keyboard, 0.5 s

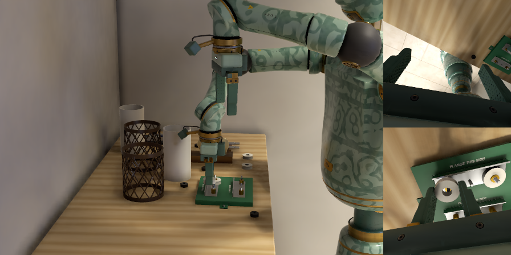R 55 629 1627, 0 100 1, 10 -1 99, 36. L 78 314 1285, 0 100 0, -16 0 99, 110. Base. Camera 1593, 0 28 96, 100 0 0

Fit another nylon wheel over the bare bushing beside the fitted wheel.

R> d11 f3 s2 x8
